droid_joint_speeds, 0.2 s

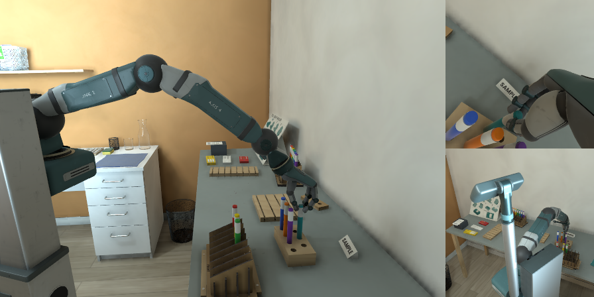R joints 75 64 64 15 0, 265 -708 147, 0 0 -100, 26 -97 0, 7, tips 14 35 124, 25 56 126, 6 58 125. Torso joints 748. Base. Camera -522 -709 534, 92 28 -26, 29 -96 -2

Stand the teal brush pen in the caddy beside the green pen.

[0.00, -0.01, 0.00, 0.01, 0.00, 1.00, -0.002, 0.006, -0.001, -0.005, -0.004, -0.003, 0.001, -0.005, -0.005, 0.000, 0.000, 0.000, 0.00]
